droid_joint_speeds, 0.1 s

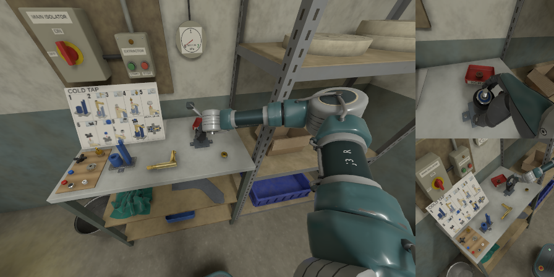R joints 104 45 -118 101 -133 58 -50, 661 -163 82, 35 35 -87, 70 -71 -1, 66, tips 15 6 125, 24 86 126, 6 87 125, -10 41 62, -21 39 56. Torso joints 615. Camera 134 -30 523, 71 -23 -67, -31 -95 0

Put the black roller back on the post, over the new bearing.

[0.26, 0.01, 0.09, -0.01, 0.38, 0.12, -0.40, 0.53, 0.000, 0.018, 0.000, 0.008, -0.027, 0.000, 0.000, -0.031, 0.000, 0.000, 0.000, 0.000, 0.000, 0.000, 0.000, -0.001]
